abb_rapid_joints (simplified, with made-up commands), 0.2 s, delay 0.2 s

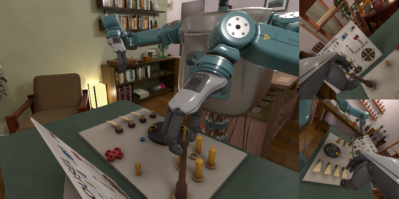R joints 58 73 -35 120 103 -75 -22, 407 -268 230, 0 0 -100, 42 91 0, 35, tips 15 22 124, 21 72 125, 4 72 125. L joints 75 42 -60 99 47 -82 49, 590 215 177, 0 0 -100, -100 0 0, 36, tips 15 -22 124, 24 -72 125, 6 -72 125. Torso joints 300. Base. Camera 842 393 382, -63 -69 -36, -74 68 -2
T_ROB_R: MoveAbsJ [58.3,72.9,-35.3,120.4,103.0,-75.4,-22.3], v10, fine, tool0;
T_ROB_R: g_MoveTo 35.3;
T_ROB_R: Set_thumb [15.1,21.6,124.5];
T_ROB_R: Set_index [21.1,72.1,125.2];
T_ROB_R: Set_middle [4.2,71.9,125.3];
T_ROB_L: MoveAbsJ [75.2,41.8,-60.3,99.4,47.4,-82.1,49.1], v10, fine, tool0;
T_ROB_L: g_MoveTo 35.7;
T_ROB_L: Set_thumb [15.1,-21.5,124.3];
T_ROB_L: Set_index [23.6,-72.1,125.2];
T_ROB_L: Set_middle [6.5,-72.3,125.3];
Set_torso [300.4];
Set_base [0.0,0.0,0.0];

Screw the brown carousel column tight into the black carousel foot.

T_ROB_R: g_MoveTo 35.4;
T_ROB_R: Set_thumb [15.2,21.3,124.5];
T_ROB_R: Set_index [21.0,71.3,125.6];
T_ROB_R: Set_middle [4.2,72.1,125.3];
T_ROB_L: MoveAbsJ [74.9,41.8,-60.4,99.4,47.1,-81.8,49.2], v10, fine, tool0;
T_ROB_L: g_MoveTo 29.4;
T_ROB_L: Set_thumb [15.1,-26.5,124.3];
T_ROB_L: Set_index [23.6,-68.1,125.2];
T_ROB_L: Set_middle [6.5,-67.2,125.3];
